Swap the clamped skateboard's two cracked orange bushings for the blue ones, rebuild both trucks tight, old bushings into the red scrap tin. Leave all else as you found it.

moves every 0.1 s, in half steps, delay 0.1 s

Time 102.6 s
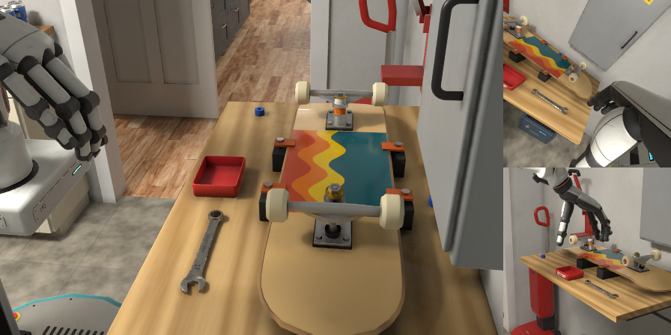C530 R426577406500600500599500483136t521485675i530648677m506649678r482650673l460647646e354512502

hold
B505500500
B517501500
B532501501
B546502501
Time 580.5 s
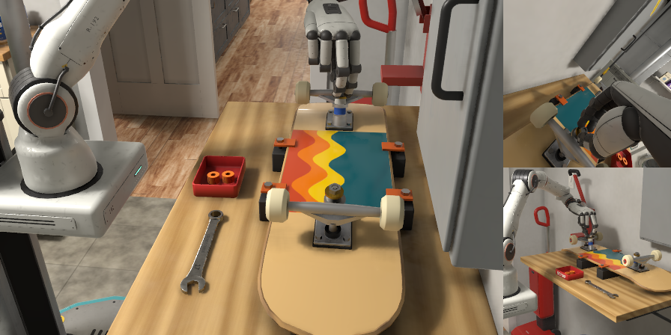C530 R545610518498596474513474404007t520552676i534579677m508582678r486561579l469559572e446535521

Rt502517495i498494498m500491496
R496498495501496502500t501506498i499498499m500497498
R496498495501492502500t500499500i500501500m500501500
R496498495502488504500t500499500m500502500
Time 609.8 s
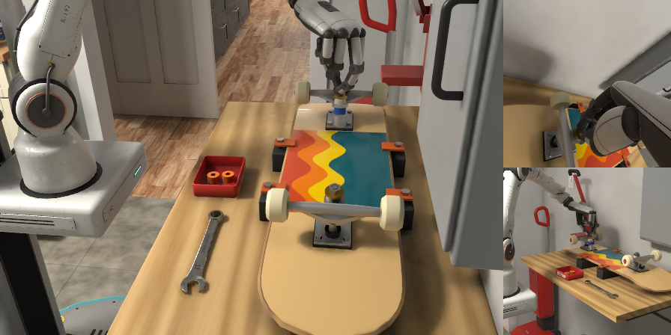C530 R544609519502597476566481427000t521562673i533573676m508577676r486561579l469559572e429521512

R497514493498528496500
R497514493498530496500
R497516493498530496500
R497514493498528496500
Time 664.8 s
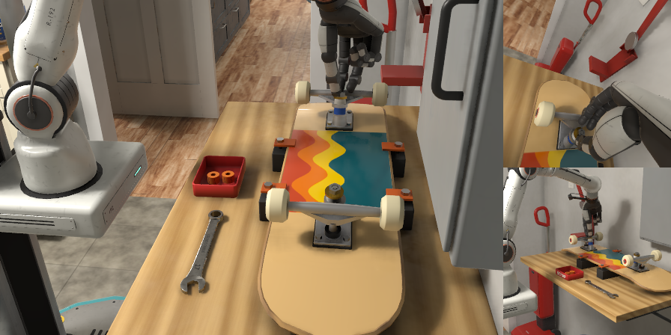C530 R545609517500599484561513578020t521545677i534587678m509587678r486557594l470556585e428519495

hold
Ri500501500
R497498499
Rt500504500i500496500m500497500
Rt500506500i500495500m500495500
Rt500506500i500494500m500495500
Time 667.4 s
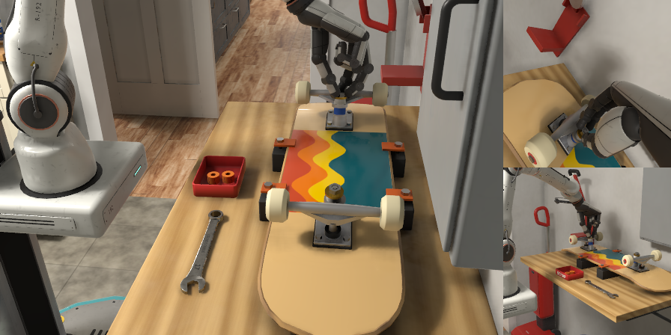C530 R544610519502598482599500512002t511556674i535574676m510586679r486561580l469560572e414515499

R499506494496554491500t513524491m498482491
R500508491496558491500
R500508491496550491500t513520492i498495498m498485493
R500508489495538493500
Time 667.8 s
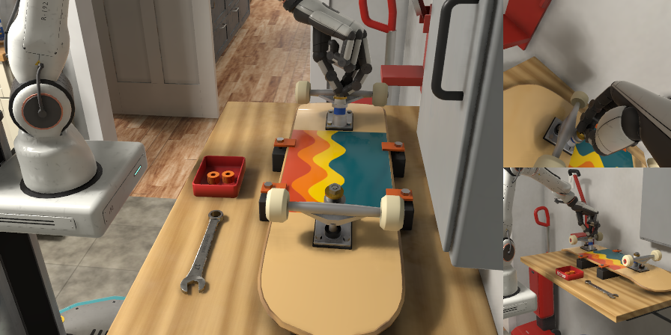C530 R544609519503598479595491471000t510565671i532567673m509582677r485561579l469560572e417516503

R499508487496532495500
R499508487498530496500t515517494i499498499m499485494
R496508486498530496500t515515495i499500500r500500501
R496508486498530496500t515516494i499500500m500485494l501499501
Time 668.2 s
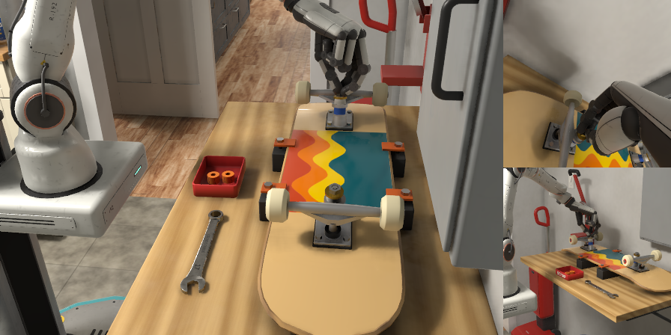C530 R544610519502597477586487452000t508567671i532565673m508582677r485561580l469560572e421517507

R497508488498530496500
R496508486498530496500t516516494i499500500m500484493
R494508487498530496500t516517494i499500500
R494508487498530496500
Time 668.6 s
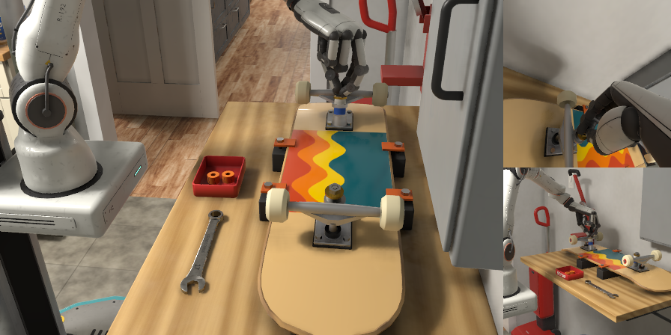C530 R545610519502597476576483437000t507567670i531563672m509582677r485561581l469559573e425519509

R493508488498530496500t517518493i499500500m499483493r500500499
R493506488498528496500
R493506488499528498500t518517493m498483493l500501499
R491506489501530497500
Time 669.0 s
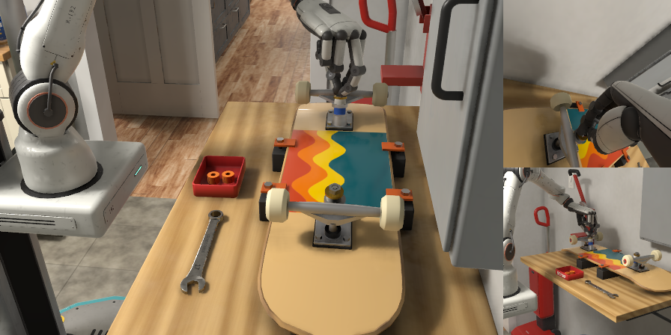C530 R545610519502597475560479423000t506570669i530561671m509582677r486561580l469559573e430523513

R491506489501530497500t518513496i501503502m499485494
R490506491500530496500t518511497i501505502m500486495l501500500
R490508491498530496500
R492508492499530498500t517511497r500500501l501499501
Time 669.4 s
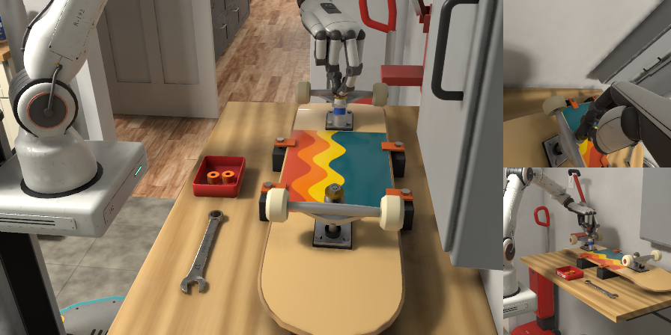C530 R545610519501597474542476413000t506570669i530561671m510582677r486561580l469560572e436526516

R492508492501530497500
R491510493501528497500i501505503m498484494
R491510493501520497500
hold
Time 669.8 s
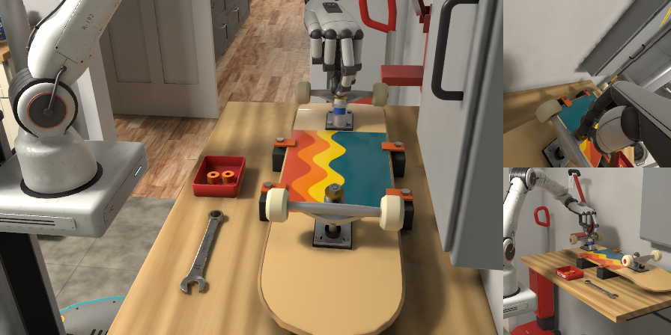C530 R545609518499596473523474406000t507570669i530560670m509583678r486561581l469559573e443532520

Rt516507499i502508504m499486494l501500501
Rt516502501i502510505m499488496r500499501
Rt511501501i502511505m499489496r500499502l501499502
R492508492502498504500t510498502i503513506m499492497r500499502l501499502
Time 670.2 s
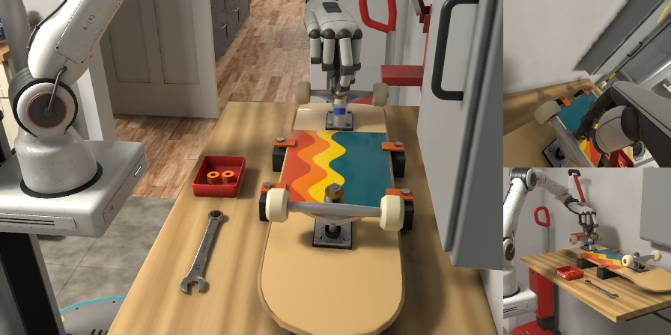C530 R545609519499596474522474406000t508568670i530560670m510583679r486560582l469559574e443532520

R492506492502494504500t509489504i503520507m499498498r500498506l501498505
R492506492502490504500t507481505i503519506m499503499r500499505l500499504
R492506492501484506500t507480505m500504499l501497505
R491506489502466510500t510479505i503522507m500504500r500500503l501498504
